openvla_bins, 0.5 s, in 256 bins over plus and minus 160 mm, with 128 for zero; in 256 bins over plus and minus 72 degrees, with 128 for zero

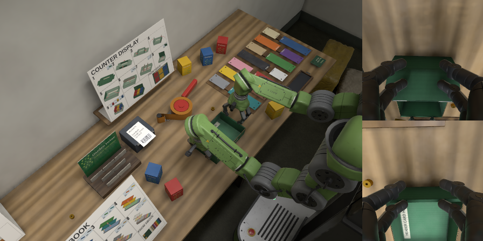R 253 -24 1451, 0 55 83, 75 56 -36, 50, tips 18 -33 147, 18 33 147, -18 33 146, -18 -33 147. L 96 120 1335, 15 40 90, -75 -55 37, 50, tips 18 33 147, 18 -33 147, -18 -33 147, -18 33 146. Base. Camera 1272, -1 -55 -84

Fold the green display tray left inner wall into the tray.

128 128 128 128 128 128 101 128 128 128 128 128 128 128 128 128 128 128 128 153 109 150 120 122 132 100 128 128 128 128 128 128 128 128 127 128 128 128 128 128 128
